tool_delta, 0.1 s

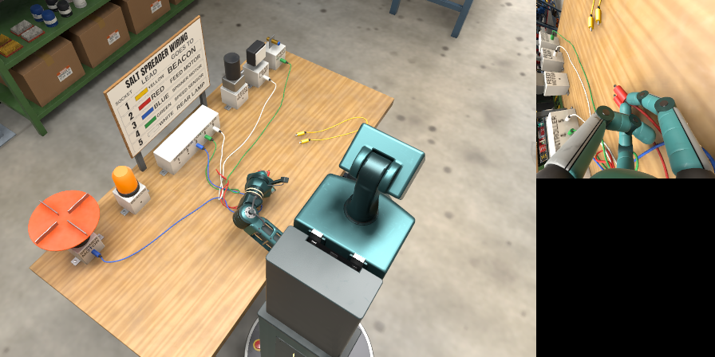R -9 1280 875, 18 67 72, -23 74 -63, 17, tips 0 30 105, 9 5 151, -9 5 151. Base. Camera 1320, 0 83 56, 100 0 0

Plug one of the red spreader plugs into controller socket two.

R484486486515485497485t500500502i491495495m510495494 B500500500
